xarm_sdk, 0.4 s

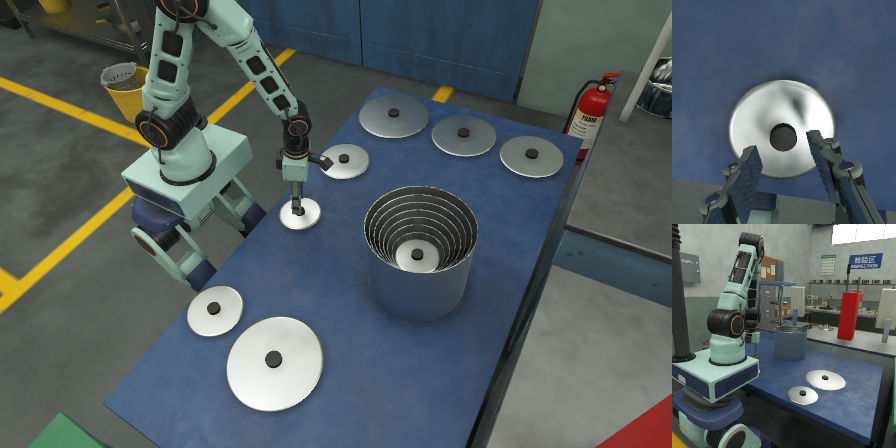R 270 123 61, -12 -6 -99, 46 -89 0, 49. Base. Camera 866 -507 971, -39 51 -77, 85 51 -9
arm.set_servo_cartesian([270.4, 122.8, 60.7, -179.8, 7.7, 27.4])
arm.set_gripper_position(301)
base.move(0.0, 0.0, 0.0)

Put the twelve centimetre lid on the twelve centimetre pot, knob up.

arm.set_servo_cartesian([271.0, 121.8, 33.3, -179.8, 7.6, 27.3])
base.move(0.0, 0.1, 0.0)
